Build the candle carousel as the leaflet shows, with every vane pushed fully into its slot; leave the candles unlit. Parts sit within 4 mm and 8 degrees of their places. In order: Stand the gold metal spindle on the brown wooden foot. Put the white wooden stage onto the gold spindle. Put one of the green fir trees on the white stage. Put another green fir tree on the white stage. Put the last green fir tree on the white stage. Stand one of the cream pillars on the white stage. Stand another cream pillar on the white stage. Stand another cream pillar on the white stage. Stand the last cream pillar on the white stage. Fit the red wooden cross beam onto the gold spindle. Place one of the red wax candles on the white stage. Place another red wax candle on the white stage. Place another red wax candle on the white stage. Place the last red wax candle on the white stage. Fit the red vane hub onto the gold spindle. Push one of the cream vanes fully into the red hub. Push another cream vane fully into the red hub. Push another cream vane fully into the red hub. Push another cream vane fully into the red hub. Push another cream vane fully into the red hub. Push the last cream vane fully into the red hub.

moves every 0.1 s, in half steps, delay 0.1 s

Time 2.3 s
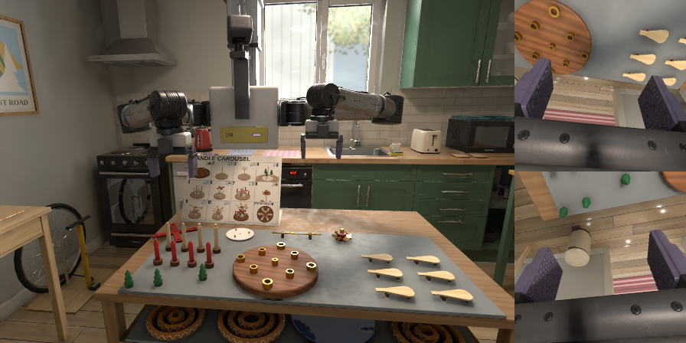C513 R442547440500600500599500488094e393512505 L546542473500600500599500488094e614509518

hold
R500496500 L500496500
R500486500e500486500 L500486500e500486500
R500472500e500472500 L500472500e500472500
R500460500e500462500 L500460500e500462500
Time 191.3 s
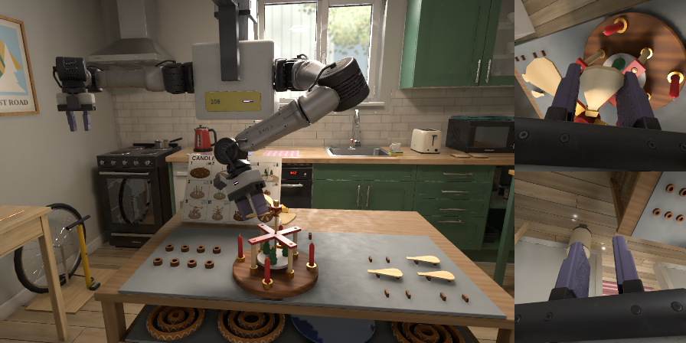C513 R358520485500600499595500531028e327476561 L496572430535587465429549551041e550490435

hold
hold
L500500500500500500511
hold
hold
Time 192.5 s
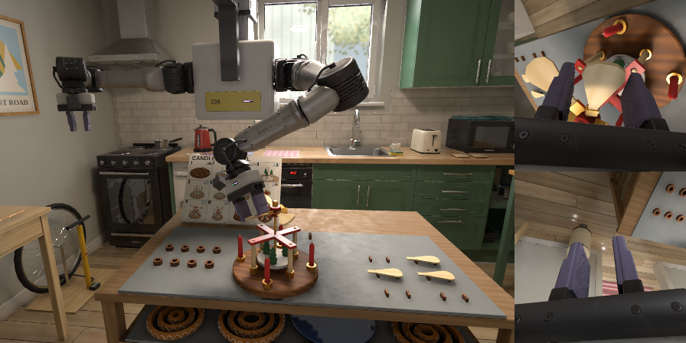C513 R358520485500600499595500531028e327476561 L496572429535587465429549551052e549490435

L506444525497482511500
L531436528495466523500
L568446522493456530500
L596468516495448531500
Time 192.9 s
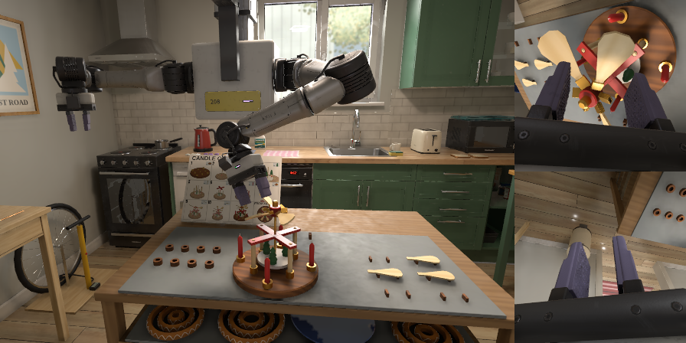C513 R358520485500600499595500531028e327476561 L498561435531589468419543540062e556485435

L610496507496442533500
L612520500496440533500e641510579
L615534497499442530500e627506588
L616542496500446528500
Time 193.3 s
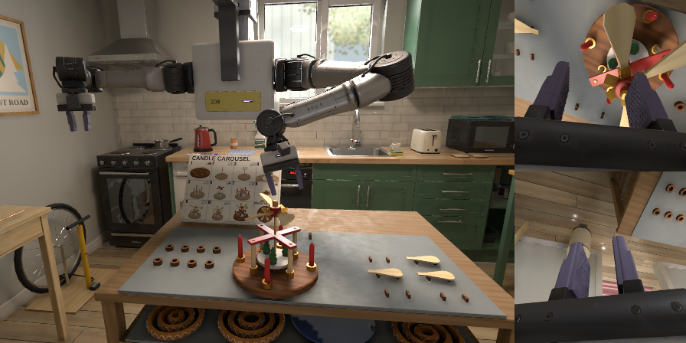C513 R358520485500600499595500531028e327476561 L521559437521595475402521500062e587485449

L616546493502448527500
L614548492503450523500
L613550493504448521500
L612554495506446523500
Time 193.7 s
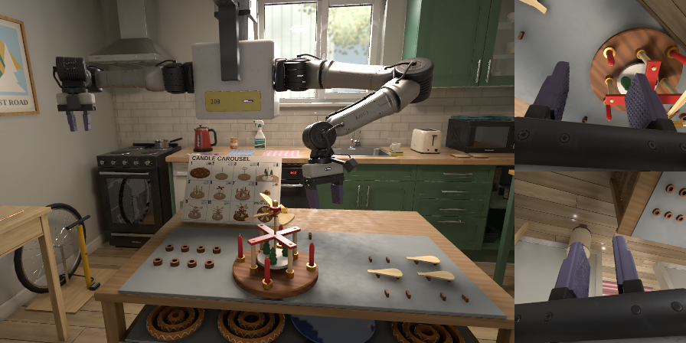C513 R358520485500600499595500531028e327476561 L546569435509598483408502461062e610487470

L607560496509444523500
L603566498510444521500
L598574500512444520500
L591582505513442518500
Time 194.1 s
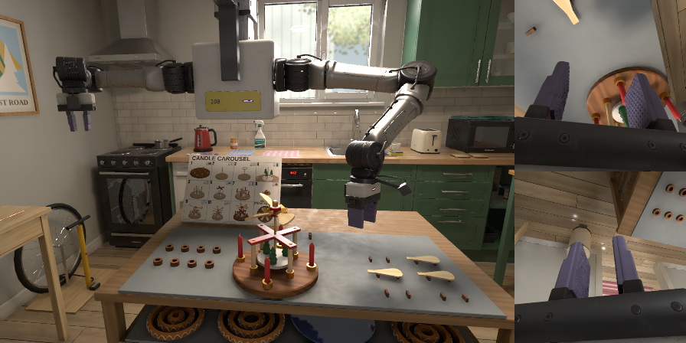C513 R358520485500600499595500531028e327476561 L570582434498600491433492426062e618488484

L576588508514440517500e490524487
L561588509517442517500
L544572507514454511500
L530558507510468507500
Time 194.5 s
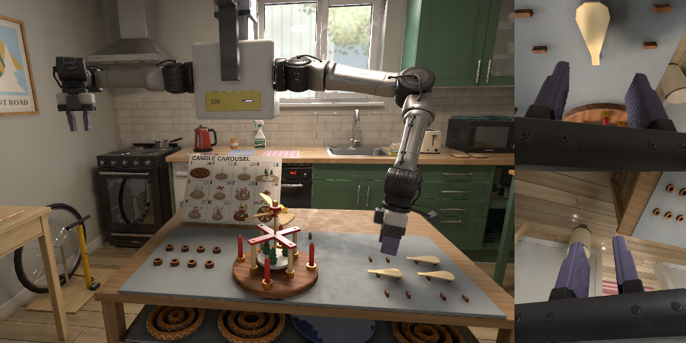C513 R358520485500600499595500531028e327476561 L587601435486599499473496404062e617493483

L514546503504484504500
L506538500501496501500
L501522499
hold
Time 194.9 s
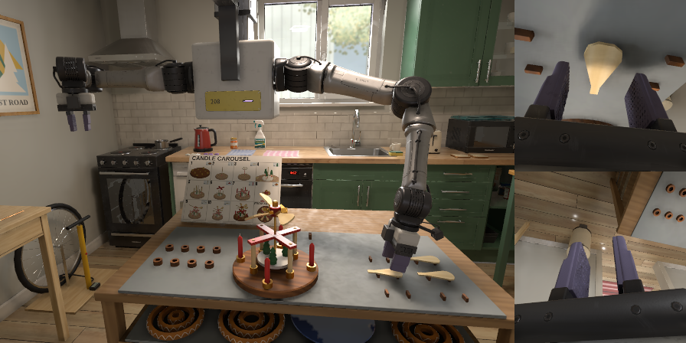C513 R358520485500600499595500531028e327476561 L592612436482598502488500401062e614499480

L500500500
hold
L500502500
L500514500
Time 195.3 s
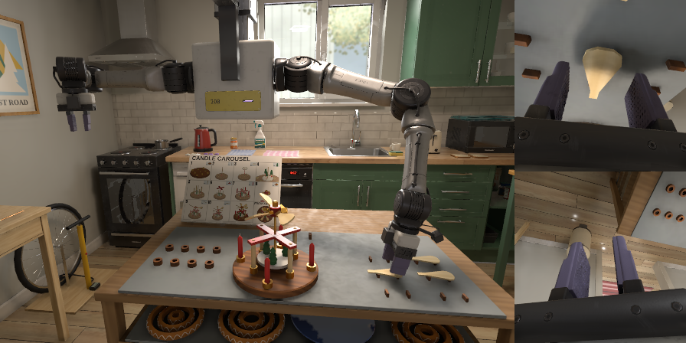C513 R358520485500600499595500531028e327476561 L592613436483598502488500401062e613500479

L501528501501500499500
L499530501
L499522501
L503510500
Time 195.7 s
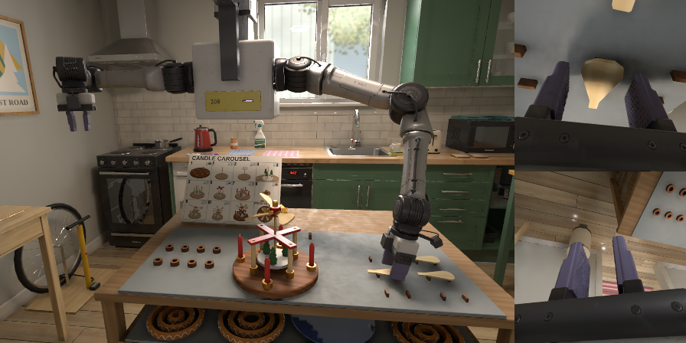C513 R358520485500600499595500531028e327476561 L591618436483599503488501401062e611504478

hold
L500500500
L499500499500500500469
L500500500
hold
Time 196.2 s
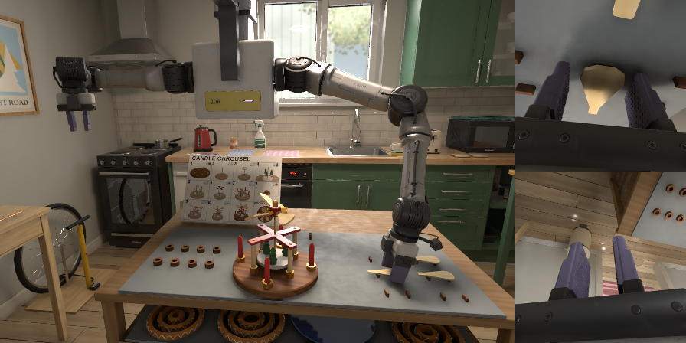C513 R358520485500600499595500531028e327476561 L592619436483599503488501401062e610505478

hold
hold
hold
hold
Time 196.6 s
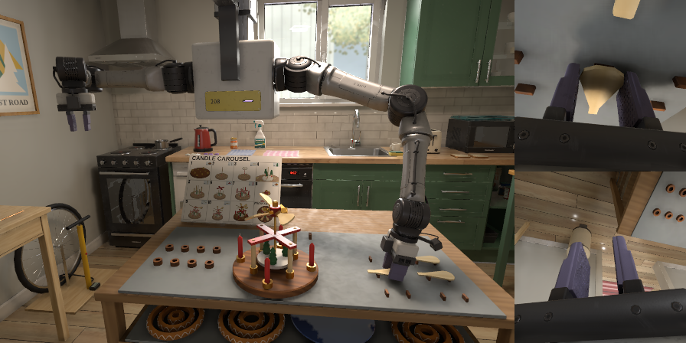C513 R358520485500600499595500531028e327476561 L592619436483599503488501401042e611505478

hold
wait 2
L500488500
L497472500500498500500
L493452504501496501500e518462510
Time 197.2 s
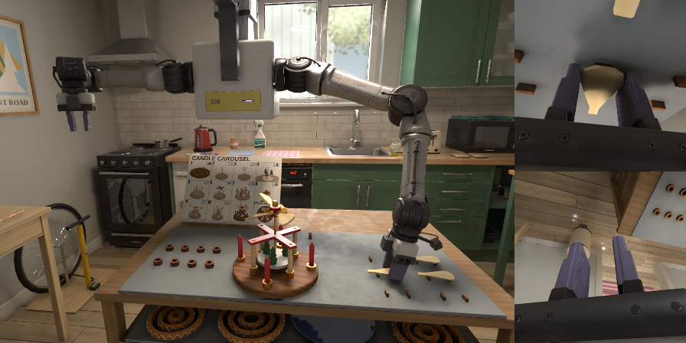C513 R358520485500600499595500531028e327476561 L592618436483599502488500401041e611504478

L483436511506490503500
L462424524513474504500
L440418539523460505500
L426414547528454505500
